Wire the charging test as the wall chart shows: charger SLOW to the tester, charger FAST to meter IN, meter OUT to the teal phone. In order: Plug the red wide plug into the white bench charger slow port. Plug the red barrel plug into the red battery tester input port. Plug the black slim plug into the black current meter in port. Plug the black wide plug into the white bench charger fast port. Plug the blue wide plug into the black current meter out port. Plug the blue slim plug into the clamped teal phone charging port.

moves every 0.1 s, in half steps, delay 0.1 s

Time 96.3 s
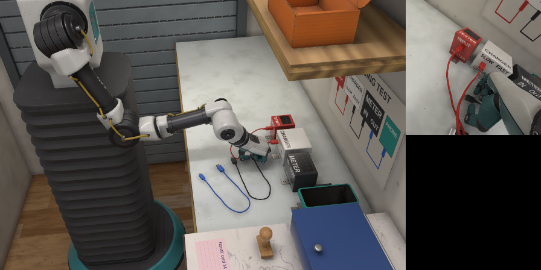C541 R536733487498599512598500517011t517528607i517566608m506543574r490540566l478539560e435691485

hold
Rt500505500i500495500
hold
Ri501495500
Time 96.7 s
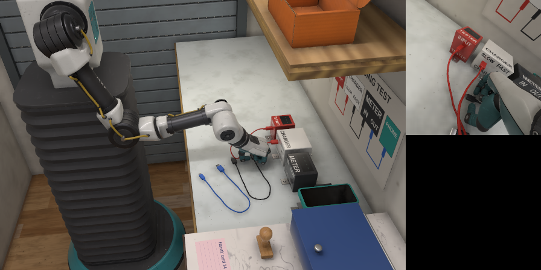C541 R536734487498599512598500517009t517530606i518564608m506543574r490540566l478539560e435691485

Ri501495500
Ri501495500
Rt500502500i500495500
Rt500503500i500495500
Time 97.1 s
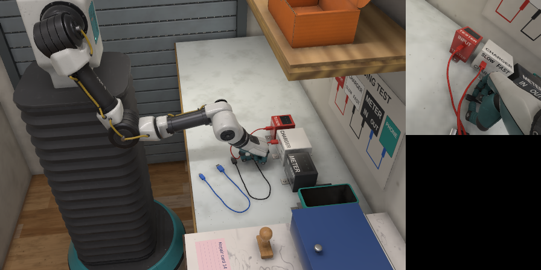C541 R536734487498599512598500517003t517533606i519559608m506543574r490540566l478539560e434691485

Rt500502499i500497499r500500499
R496500501t501509495i502491494m501500498r500500497l501500498
Rt502515491i503485490m501500497
Rt502516490i503484489m500500497r500500497l501500497
